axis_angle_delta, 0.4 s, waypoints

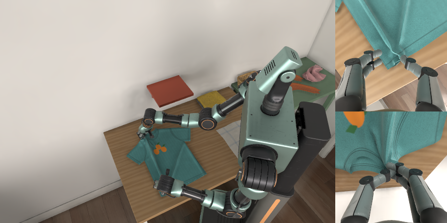R 670 -154 64, 31 -7 -95, 62 77 14, 0, tips 0 3 140, 12 -2 142, -12 -2 143. L 447 138 51, 16 -35 -92, -99 -5 -15, 40, tips 0 29 146, 12 -28 147, -12 -28 147. Base. Camera 242 697 1297, 20 -65 -74, -97 -26 -3

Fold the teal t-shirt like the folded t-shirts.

right position: 0.0 0.0 0.0; thumb: 0.0 2.0 -1.4; index: 0.0 -1.4 -0.9; middle: 0.0 -1.7 -0.9
left position: 1.1 0.2 -0.3; rotation: 0.23 0.02 -0.97 14.5; gripper: 4.0; thumb: 0.0 0.0 0.0; index: 0.0 0.0 0.0; middle: 0.0 0.0 0.0
